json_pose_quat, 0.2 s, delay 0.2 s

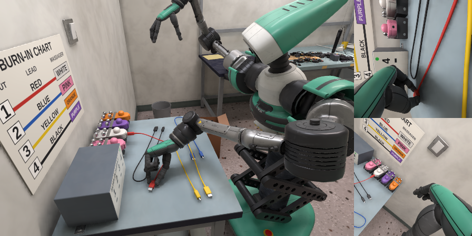R 464 -293 368, 0 0 -100, 100 0 0, 96, tips 15 -12 123, 21 106 124, 4 106 125, -13 107 122, -28 104 102. L 622 155 15, 35 61 -71, -87 50 0, 2, tips 15 -36 125, 15 -62 126, 7 -44 66, -9 -41 58, -21 -40 52. Base. Camera 637 606 489, -19 -85 -49, -97 24 -4
{"right": {"position": [0.464, -0.293, 0.368], "rotation": [0.000, -0.707, -0.707, 0.000], "gripper": 0.096, "thumb": [0.015, -0.012, 0.123], "index": [0.021, 0.106, 0.124], "middle": [0.004, 0.106, 0.125], "ring": [-0.013, 0.107, 0.122], "little": [-0.028, 0.104, 0.102]}, "left": {"position": [0.622, 0.155, 0.015], "rotation": [0.327, -0.463, 0.801, 0.192], "gripper": 0.002, "thumb": [0.015, -0.036, 0.125], "index": [0.015, -0.062, 0.126], "middle": [0.007, -0.044, 0.066], "ring": [-0.009, -0.041, 0.058], "little": [-0.021, -0.040, 0.052]}, "base": [0.000, 0.000, 0.000]}

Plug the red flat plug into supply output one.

{"left": {"position": [0.623, 0.158, 0.074], "rotation": [0.335, -0.425, 0.822, 0.177], "gripper": 0.000, "thumb": [0.016, -0.042, 0.123], "index": [0.016, -0.054, 0.124], "middle": [0.006, -0.045, 0.065], "ring": [-0.011, -0.043, 0.058], "little": [-0.021, -0.041, 0.052]}}
